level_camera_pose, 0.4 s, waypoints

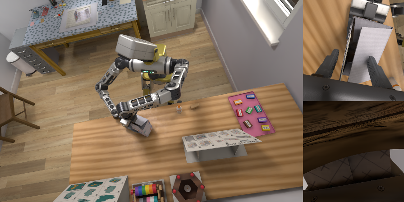R -264 1124 352, 88 9 -46, 46 0 89, 80. L -273 961 330, 0 100 -1, 46 1 89, 58. Base. Camera 1178, -14 89 44, 99 16 0
R434781338588509454546500589080 L432740333500600499546501589058 B500500500

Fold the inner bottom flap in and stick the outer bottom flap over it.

R434781338588508454546500589078 L432745333489597478545525586040
